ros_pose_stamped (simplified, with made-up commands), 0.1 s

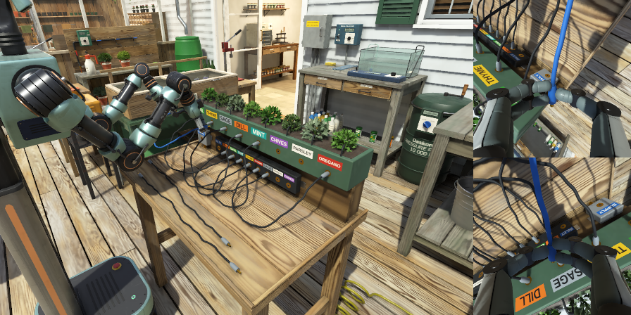R 582 -163 203, 43 12 -89, 36 89 29, 5, tips 0 -13 130, 12 8 131, -12 11 132. L 585 111 203, 32 -44 -84, -30 79 -53, 6, tips 0 13 131, 12 -9 132, -12 -11 132. Base. Camera 7 -1097 629, 56 69 -47, 77 -64 -3
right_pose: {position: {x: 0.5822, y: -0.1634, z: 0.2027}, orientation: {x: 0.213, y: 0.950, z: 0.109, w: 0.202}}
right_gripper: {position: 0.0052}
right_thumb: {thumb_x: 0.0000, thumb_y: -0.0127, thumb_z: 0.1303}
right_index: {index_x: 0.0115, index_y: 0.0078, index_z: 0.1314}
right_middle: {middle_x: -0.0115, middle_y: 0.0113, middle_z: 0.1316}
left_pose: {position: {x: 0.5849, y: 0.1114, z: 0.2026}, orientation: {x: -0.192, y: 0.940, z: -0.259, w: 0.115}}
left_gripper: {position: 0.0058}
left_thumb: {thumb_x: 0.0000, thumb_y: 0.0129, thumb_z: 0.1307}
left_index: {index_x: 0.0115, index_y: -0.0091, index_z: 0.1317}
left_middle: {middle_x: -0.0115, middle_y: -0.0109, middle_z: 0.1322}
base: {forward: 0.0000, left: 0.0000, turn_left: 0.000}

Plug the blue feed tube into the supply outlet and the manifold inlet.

right_pose: {position: {x: 0.5933, y: -0.1509, z: 0.2024}, orientation: {x: 0.133, y: 0.967, z: 0.103, w: 0.192}}
right_gripper: {position: 0.0001}
right_thumb: {thumb_x: 0.0000, thumb_y: 0.0121, thumb_z: 0.1092}
right_index: {index_x: 0.0115, index_y: -0.0120, index_z: 0.1163}
right_middle: {middle_x: -0.0115, middle_y: -0.0129, middle_z: 0.1156}
left_pose: {position: {x: 0.5977, y: 0.0965, z: 0.2021}, orientation: {x: -0.107, y: 0.956, z: -0.254, w: 0.102}}
left_gripper: {position: 0.0000}
left_thumb: {thumb_x: 0.0000, thumb_y: -0.0063, thumb_z: 0.1166}
left_index: {index_x: 0.0115, index_y: 0.0067, index_z: 0.1215}
left_middle: {middle_x: -0.0115, middle_y: 0.0069, middle_z: 0.1209}
base: {forward: -0.0001, left: -0.0001, turn_left: 0.000}
